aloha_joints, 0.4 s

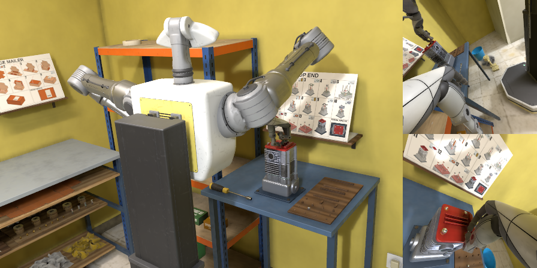R joints 109 30 -111 107 -110 80 -49, 552 -66 242, 3 -10 -99, 87 -49 8, 0, tips 18 40 122, 20 60 124, 7 47 77, -11 44 68. L joints 17 102 -67 141 80 -16 -36, 311 360 116, 0 0 -100, -30 95 0, 74, tips 9 10 133, 16 -112 134, 6 -47 81, -11 -43 72. Torso joints 875. Base. Camera -827 -789 817, 73 61 -31, 62 -78 -8
[0.297, 1.777, -1.171, 2.460, 1.404, -0.277, -0.624, 0.71, 0.009, 0.010, 0.133, 0.016, -0.112, 0.134, 0.006, -0.047, 0.081, -0.011, -0.043, 0.072, 1.903, 0.527, -1.941, 1.870, -1.927, 1.389, -0.847, 0.00, 0.018, 0.040, 0.122, 0.020, 0.060, 0.124, 0.007, 0.047, 0.077, -0.011, 0.044, 0.068, 0.875, 0.000, 0.000, 0.000]

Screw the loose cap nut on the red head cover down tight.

[0.296, 1.777, -1.171, 2.461, 1.399, -0.277, -0.620, 0.71, 0.009, 0.010, 0.133, 0.017, -0.113, 0.134, 0.006, -0.047, 0.081, -0.011, -0.043, 0.072, 1.815, 0.399, -1.901, 1.529, -1.548, 1.687, -0.368, 0.00, 0.019, 0.050, 0.119, 0.021, 0.053, 0.120, 0.007, 0.047, 0.073, -0.011, 0.044, 0.065, 0.875, 0.000, 0.000, 0.000]
